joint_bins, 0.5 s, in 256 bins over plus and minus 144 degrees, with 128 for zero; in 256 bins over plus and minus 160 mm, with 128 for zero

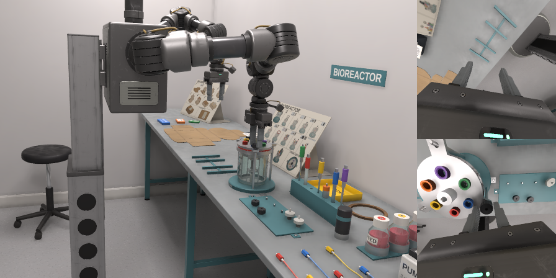R joints 99 11 -110 101 -70 5 168, 491 -87 196, 0 0 -100, 20 -98 0, 32. L joints 121 43 -120 121 -72 15 97, 455 307 308, 0 0 -100, -92 -39 0, 60. Torso joints 806. Base. Camera -116 -1385 552, 30 92 -24, 95 -30 5

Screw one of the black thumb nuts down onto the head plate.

131 127 122 129 134 130 79 74 128 128 128 128 128 128 128 139 128 128 128 128
